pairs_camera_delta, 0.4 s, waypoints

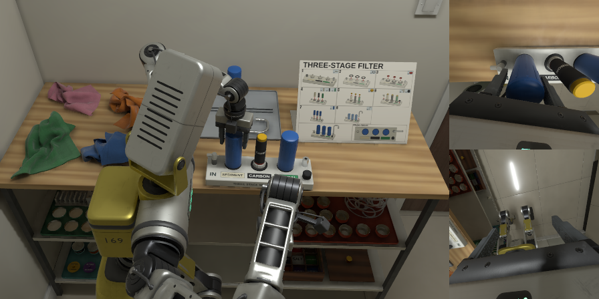R 111 232 954, -1 72 69, -1 69 -72, 110. L 29 -23 1404, -1 72 69, 96 21 -20, 66. Base. Camera 1938, 1 -72 -69

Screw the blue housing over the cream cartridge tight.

R: position x=+0 y=+0 z=+0 | L: position x=+0 y=+0 z=+0 rotation rx=+0.0 ry=+0.9 rz=+0.7 grip=-15 | base forward=+0 left=+0 turn_left=+0.0
